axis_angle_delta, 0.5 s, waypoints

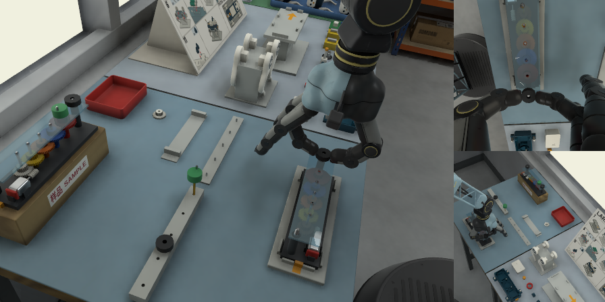R 533 58 67, 1 0 -100, 99 -16 1, 20, tips 0 -24 157, 30 99 175, 0 19 160, -30 95 176. Camera 595 589 502, 15 -74 -66, -96 -26 8

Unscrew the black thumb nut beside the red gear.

position: 0.0 0.1 0.0; rotation: 0.00 0.00 1.00 45.3; gripper: 0.5; thumb: 0.0 0.1 -0.1; index: 0.0 -0.2 0.1; middle: 0.0 -0.2 -0.1; ring: 0.0 0.0 0.0
